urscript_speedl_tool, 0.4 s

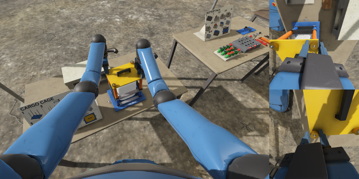R 45 614 566, 0 100 0, -52 0 85, 36. L -198 615 612, 1 100 -1, -24 1 97, 36. Base. Head 0 54. Camera 910, 0 81 58, 100 0 0

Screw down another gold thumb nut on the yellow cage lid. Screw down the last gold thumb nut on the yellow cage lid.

speedl(in_tool([-0.001, 0.001, 0.000, 0.00, 0.00, -0.01]), a=5) # right
rq_move(255) # right
speedl(in_tool([-0.001, 0.001, 0.001, 0.00, 0.00, 0.00]), a=5) # left
rq_move(255) # left
set_base([0.000, 0.000, 0.000])
set_head([0.00, 0.00])
